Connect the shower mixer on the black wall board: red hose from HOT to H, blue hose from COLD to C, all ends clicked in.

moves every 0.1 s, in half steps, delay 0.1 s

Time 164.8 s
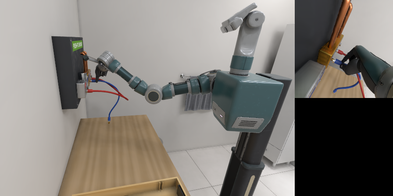C520 R422563500471594519477474594000t515538623i516557626m507545563r490543556l478542550e514567461

hold
hold
hold
Ri515441450
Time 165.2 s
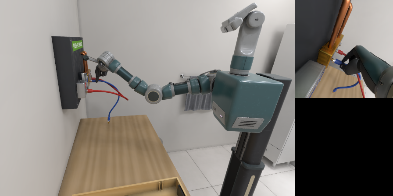C520 R422563500471594519477474594000t515538623i516557626m507545563r490543556l478542550e514567461

hold
hold
hold
Ri515441450
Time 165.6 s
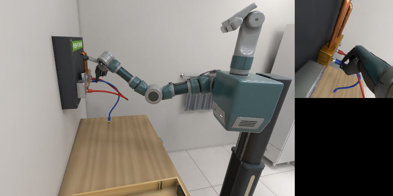C520 R422563500471594519477474594000t515538623i516557626m507545563r490543556l478542550e514567461

hold
Ri516441450
hold
Ri516441450
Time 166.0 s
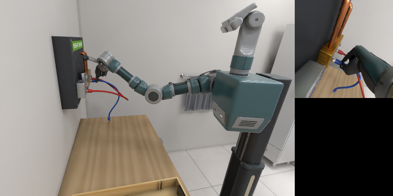C520 R422563500471594519476474594000t515538623i516557626m507545563r490543556l478542550e514567461

hold
Ri516441450
R498496494
R500496496i516441450
hold
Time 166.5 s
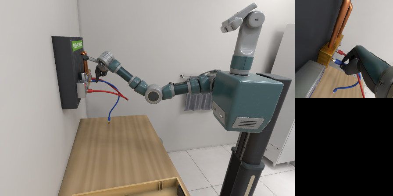C520 R422563500471594519476474594000t515538623i516557626m507545563r490543556l478542550e514567461

R501498497i516441450
Re502498510
Ri516441450
hold
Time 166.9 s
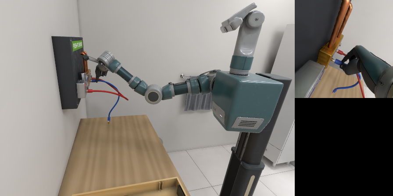C520 R422563500470594519476474594000t515538623i516557626m507545563r490543556l478542550e514568462

Ri516441450
hold
Ri516441450
R503498497500500500500
Ri516441450
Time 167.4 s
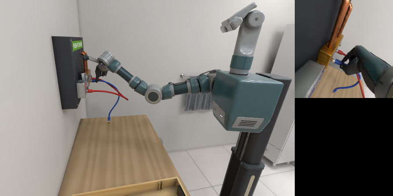C520 R422563500470594519476474594000t515538623i516557626m507545563r490543556l478542550e514568462

hold
Ri516441450
hold
Ri516441450
hold
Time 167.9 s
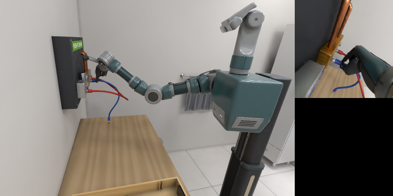C520 R422563500471594519476474594000t515538623i516557626m507545563r490543556l478542550e514568462

Ri516441450
hold
Rt507543471i512448463m500500501r500500501l500499501
Rt503522489i506469485m500500502r500497503l501497503
Rt500496500i500501498m500499506r500497506l501498505
Rt500489501i499510499m499499510r500499505l501499507
R503498497t500489501i499513499r500500504
Rt500490501i499511500m500500505
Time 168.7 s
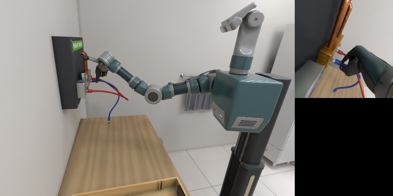C520 R422563500470594519476474594007t515531624i516562625m506544571r490541562l479539557e514568462

Rt500497500i500503500m500500502r500500502l500500502
Rt500501500r500500502
Rr500500502
Rr500500502
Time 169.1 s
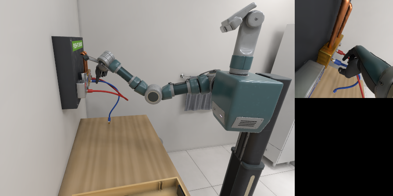C520 R422563500470594519476474594015t515526624i515568625m506544574r490540564l479539559e514568462

R504504499498498507500
R504512499497496514500
R504512499498498511500
hold
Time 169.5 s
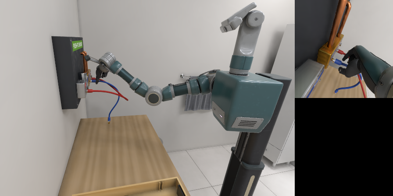C520 R422564500466592517476474594014t515527624i515568625m506544574r490540566l479539560e515572463

hold
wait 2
Rt500503500i500498500
Rt500504500i500497500
Rt500504500
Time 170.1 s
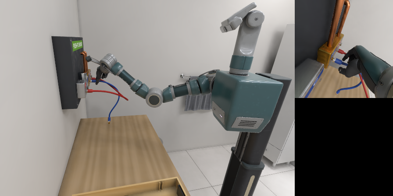C520 R422565500464592517477474594012t515528624i516567625m506544574r490540566l479539560e516573463

Rt500504500i500497500
Rt500504500i500497500
Rt500504500i500497500
Rt500504500i500497500
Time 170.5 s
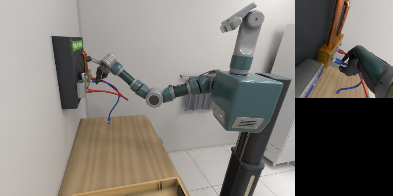C520 R422565500464592517477474594005t515533624i516563625m506544574r490540566l479539560e516573463

Rt500504500i500497500
Rt500504500i500497500
Rt500504500i500496500
Rt499500500
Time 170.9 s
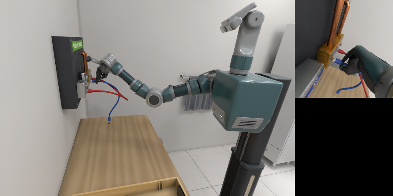C520 R422565500464592517477474594000t515537625i516560625m506544574r490540566l479539560e516573463

Ri500496500
Ri501495500
Ri501495500
R503500497i501494500
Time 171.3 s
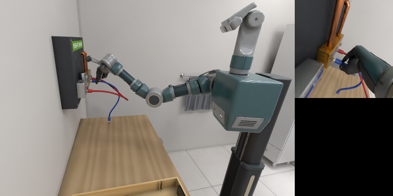C520 R422565501464592517477474594000t515536625i516557626m506544574r490540566l479539560e516573463

Rt501515495i502486495m500500499r500500499l500500499
Rt503530488i505472486m500500497r500500497l500500497
Rt503532486i506470484l501500497
Ri506471485m500500497r500500497
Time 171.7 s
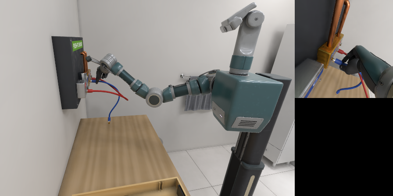C520 R422565500464592517477474594000t515539624i516555626m506544572r490540564l478539558e516573463

Rm500500497r500500497l501501498
Rm500500497l501501498
Rm500500497r500500497l500500498
Rm500500497l500500498
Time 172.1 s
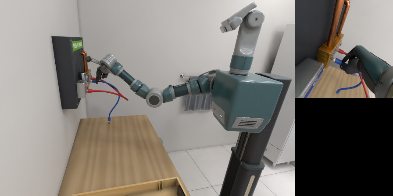C520 R422565500464592517477474594000t515539624i516555626m506544569r490540561l479540555e516573463

Rm500500497r500501497l500500498
R502494495500500496500m500500497l500501498
R502490495502502493500m500500497r500501498l500501498
R502488493504502492500r500501498
R501490491502502493500t504532484i507467482m500501498l500501499
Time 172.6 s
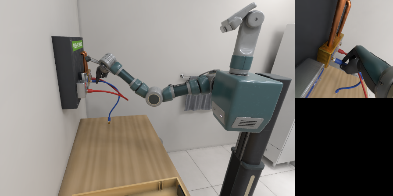C520 R422565500467593518477474594000t515539624i516555626m506544565r490541558l479541552e515571462

R494494485500500496500t505537479i508462476r499501499
R489498481t507542474i510458471r499501499
R483500477t508546469i511454465
R479502474t509549464i513451459
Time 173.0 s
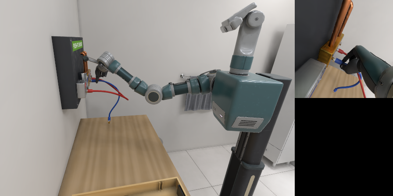C520 R422564499471594519477474594000t515541624i516555626m506545563r490542556l478542551e514568461

R476502471t511550461i514449455
R474502471t511547462
R474500471t511543465
R475498473i515442456
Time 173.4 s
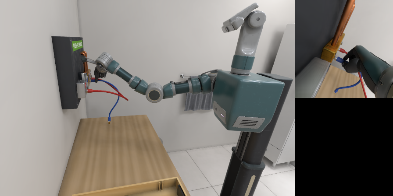C520 R420565497471594519478474594000t513553619i515563625m506545563r490543556l478542551e513565459

Rt511536469
hold
hold
hold
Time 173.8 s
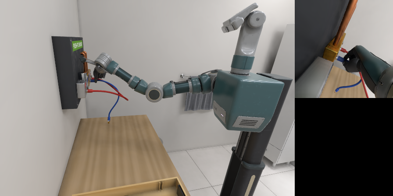C520 R420566497471594519479474594000t512554618i515564625m506545563r490543556l478542551e513565459

hold
hold
hold
R480494482
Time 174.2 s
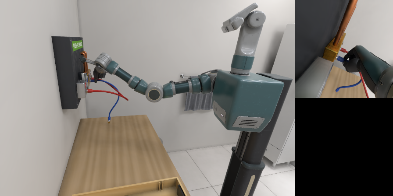C520 R420566497471594519479474594000t512554618i515564625m506545563r490543556l478542551e513565459

R485494489
R490494495
R491496499
R496496501
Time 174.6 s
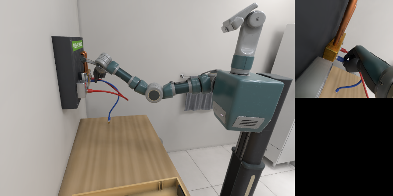C520 R420566497471594519478474594000t512554618i515564625m506545563r490543556l478542551e513566459

R501496502
R503496501
R507496502
R511494500
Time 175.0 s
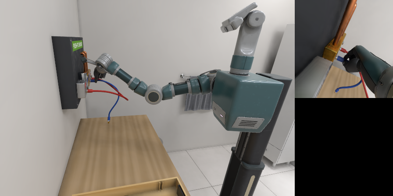C520 R420566497470594519477474594000t512554618i515563625m506545563r490543556l478542551e514568460

R513494500
R513494500
hold
Ri514442457
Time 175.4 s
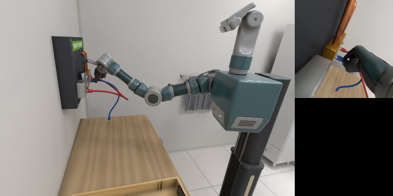C520 R421566497470594518476474593000t513555618i516563625m506545562r490543556l478542551e514570460

hold
R510494503
hold
hold
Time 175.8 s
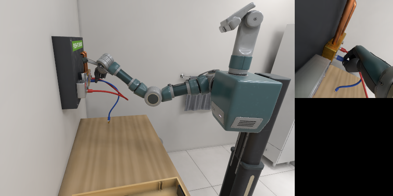C520 R421566498470594518475474593000t514554618i516562625m506545562r490543556l478542551e514570461

hold
Rt510534471i513444460
R512494504t507523484i509453473m500500502r500499502l500499501
Rt503494501i503481494m500499506r500498506l501497503
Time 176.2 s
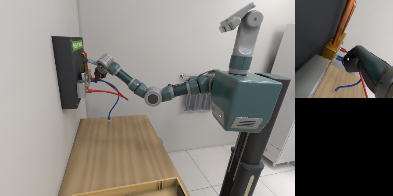C520 R421566498470594518475474593000t514554618i516562625m506545563r490543556l478542551e515570461

R514494503t501472505i499505500m500497508l501498507
R513494501t500470505i497511500m500499508
R515492499503500501500t499475503i497514500m500500506r500500502l500500504
R515486494505498502500t500491501i499508500m500500502r500500502
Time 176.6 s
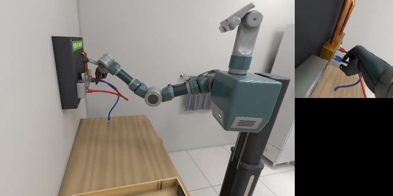C520 R423565499470594518476474593013t515527624i515567625m506543572r490541562l479539558e515571461

R518482491508496504500i500501500m500500502r500500502l500500502
R531472486513492506500t500502500r500500502
R547468482515490507500r500500502
R567468475522488509500
